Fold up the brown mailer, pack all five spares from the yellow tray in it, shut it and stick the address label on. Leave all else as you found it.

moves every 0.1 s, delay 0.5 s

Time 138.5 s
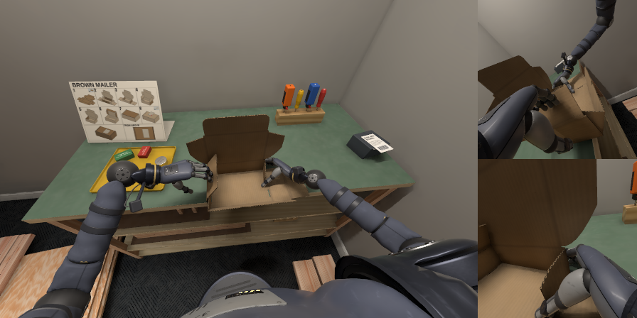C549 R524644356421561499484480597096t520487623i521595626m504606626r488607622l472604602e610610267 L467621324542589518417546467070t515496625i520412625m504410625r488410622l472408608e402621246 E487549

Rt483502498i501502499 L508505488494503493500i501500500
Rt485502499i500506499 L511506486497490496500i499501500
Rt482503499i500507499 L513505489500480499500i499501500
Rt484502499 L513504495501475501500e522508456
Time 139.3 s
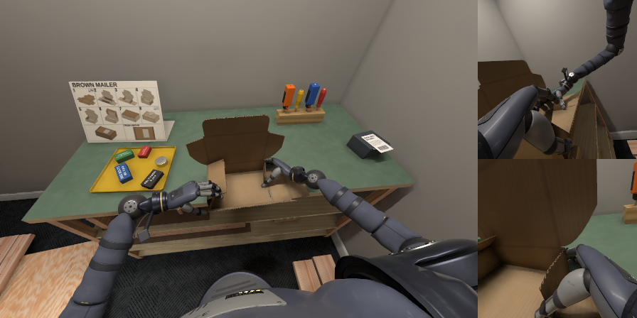C549 R524644356421561499483480597096t521487623i521603625m504606626r488607622l472604602e610610267 L477627310566574511436563457071t515495624i521410625m504410625r488410622l473408608e409628226 E487549

Rt489500499 L498502520499499503500m499502500
Rt490500499 L501504515497497509500
Rt490501499 L505505509494494517500t498500500
Rt491501499 L506505505493492523500
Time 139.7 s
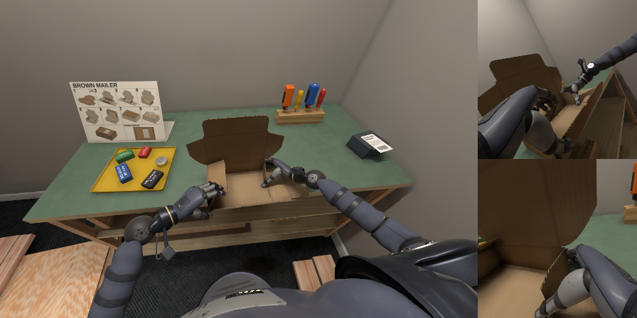C549 R524644356421561499483480597096t521488623i521606624m504606626r488607622l472604602e609611268 L480628312559574532452564440071t515496624i521410625m505410625r488410622l473408608e419632212 E487549

Rt491501500 L506505505494491525500
Rt491502500 L505506506493491525500t498499501e509501531
Rt492502500 L504507506492492524500e497496541
Rt492503500 L502508506489493523500e494491549
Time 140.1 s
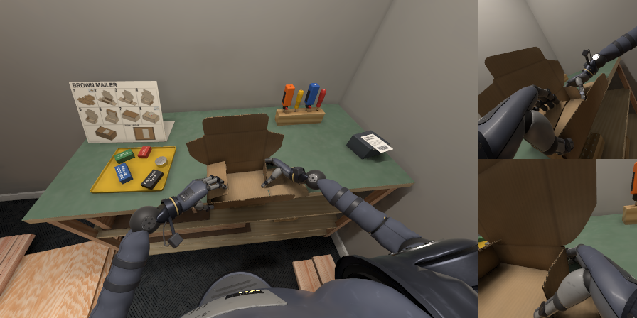C549 R524645356421561499483480596096t522487623i521606624m504606626r488607622l472604602e610610267 L480629318549581532448557436071t516496624i521411625m504411625r488410622l473408608e421633218 E487549

Ri501499501 L501509506486493521500t500502500m500499500e497487553
Rt491504501 L500507505489494514500t501494500i500504500m500501500l500504501e499489539
Rt492504501 L499504503495497506500t501485500i500509500m500504500l500501500
Rt491506501 Lt502476498i500513500m500507500r500505500
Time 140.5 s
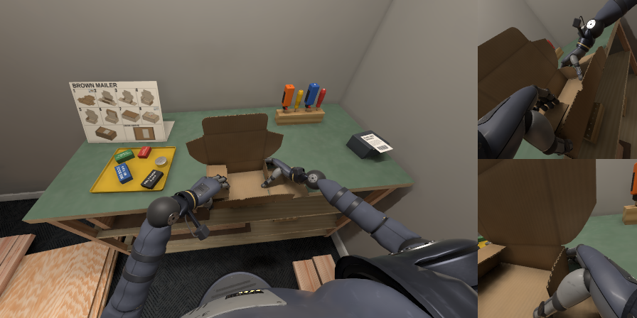C549 R524645356421561499483480596096t523487623i521606624m504606626r488607622l472604602e609611267 L481631320513596526441529425071t515497625i521411625m504412625r488410622l473408608e427634229 E487549

Rt490507501 Lt501483499i500507500m500506500r500506500l500503500
Rt488506501i500499500 Lt500490498i500506499m500510499r500510500l500509501
Rt487504501 L500501501i500505500m500511500r500514500l500515500
Lt499498499i500503500m500509500
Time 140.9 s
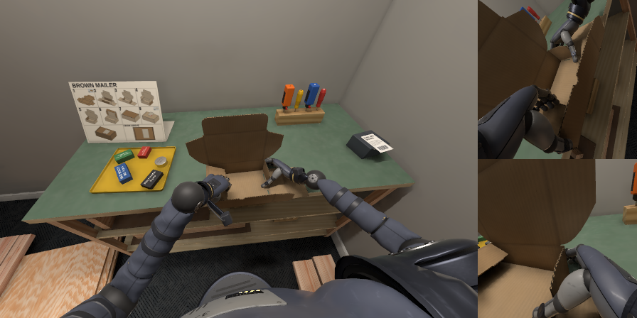C549 R524645356421561499483480596096t525487622i522606624m504606626r488607622l472604602e609611267 L481634321487598512445502417067t515494625i521413625m504412625r488410622l473411609e425630248 E487549

Rt486504501 L495503497497504499500t499499500l500507500
Rt486504500 L489506490494510498500t498501500i500499500
R499506499500499499500t485504500i500501500 L485507491493515497500t499504500i500496500m500499500r500504500
R499507500499499499500 L483507498495517495500t499505500i500494500m500495500r500496500l500492500
